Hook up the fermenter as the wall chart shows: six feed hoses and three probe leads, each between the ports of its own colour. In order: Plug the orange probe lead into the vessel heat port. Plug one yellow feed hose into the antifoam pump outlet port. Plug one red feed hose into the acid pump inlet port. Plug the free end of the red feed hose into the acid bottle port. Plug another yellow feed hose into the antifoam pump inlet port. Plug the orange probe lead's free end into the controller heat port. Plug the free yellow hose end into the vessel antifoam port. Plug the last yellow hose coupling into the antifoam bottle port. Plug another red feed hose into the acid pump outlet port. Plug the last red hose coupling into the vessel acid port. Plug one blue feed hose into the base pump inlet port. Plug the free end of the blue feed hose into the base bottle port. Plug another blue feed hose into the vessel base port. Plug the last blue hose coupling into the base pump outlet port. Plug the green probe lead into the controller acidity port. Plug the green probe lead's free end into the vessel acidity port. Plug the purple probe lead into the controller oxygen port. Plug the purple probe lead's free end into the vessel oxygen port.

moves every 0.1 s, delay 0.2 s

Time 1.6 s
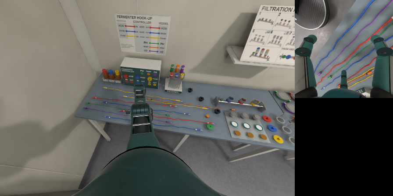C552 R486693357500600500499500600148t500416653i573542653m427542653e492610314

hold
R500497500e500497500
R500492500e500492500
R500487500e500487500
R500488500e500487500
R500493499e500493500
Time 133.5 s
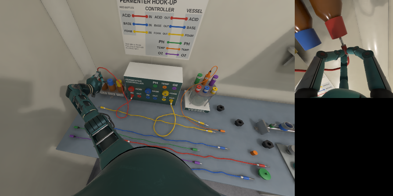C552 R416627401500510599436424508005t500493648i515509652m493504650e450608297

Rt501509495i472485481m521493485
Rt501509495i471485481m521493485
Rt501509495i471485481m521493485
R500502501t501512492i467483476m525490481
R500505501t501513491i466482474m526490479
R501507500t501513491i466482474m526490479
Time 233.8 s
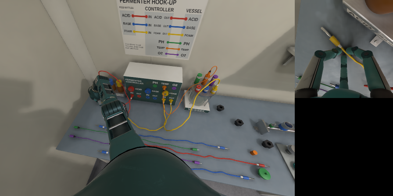C552 R413668372495600501599505486014t500485653i513508652m486508652e464602311

Rt500506499i496498500m504498500
Rt500506499i496498500m504498500
Rt500506499i495497500m504497500
Rt500502499m505497500
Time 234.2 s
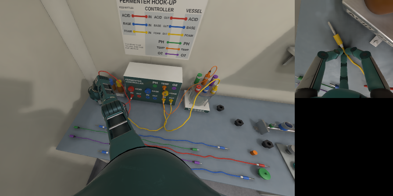C552 R413668372495600502599506486008t500489653i511506653m489506653e464602311

Ri498499499m506497499
Rm507496499
Rm507496499
Rm504497499
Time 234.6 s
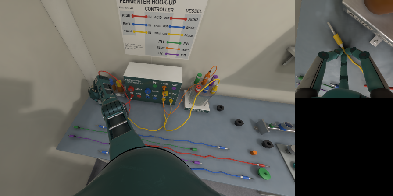C552 R413668372495600502599506486006t500490653i511506654m491505654e464602311

Rt500510495i487493493m511494492
Rt500518490i477487485m520488484
Rt500522486i471483478m527485477
Ri472484479
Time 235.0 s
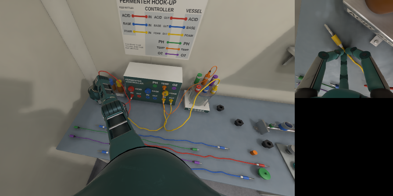C552 R413668372495600502599506486002t500492652i511506653m495503653e464602311

R500501498m526485479
R500494498
R500481499
R500468500t500519488
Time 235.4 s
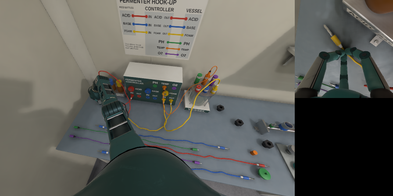C552 R413668372495600501599505486000t500494651i510506652m495503652e464602311

R501470500
R500485500
R500497500m526485478
hold
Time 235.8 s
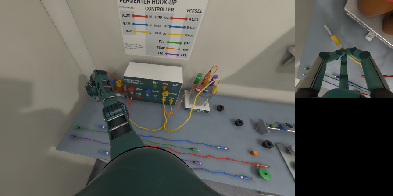C552 R413657372494600501599506486000t500494651i510506652m495503653e464604310

hold
hold
R499499498
R495498491500499500500
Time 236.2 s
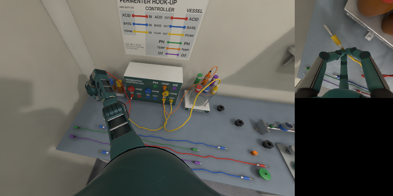C552 R413657371495600501599505486000t500494651i510506652m495503653e465604310

R491498482500497499500
R490501472500495499500
R491505465500492499500
R495511463499490500500
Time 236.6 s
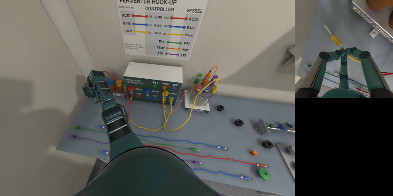C552 R411656366495600501599505489000t500494651i510506652m495503653e464607307

R499515465499490501500
R502517472500492501500
R502516480500494500500
R501514490
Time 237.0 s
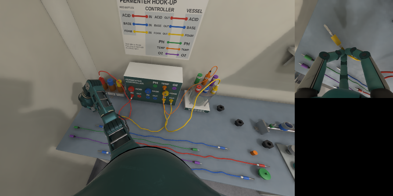C552 R409662351495600500600505503000t500494651i510506652m495503653e464618298

R500512497499499500500
R500509500
R500506501t500518488i473484480m526485479
Rt500510493i481489487m517490486
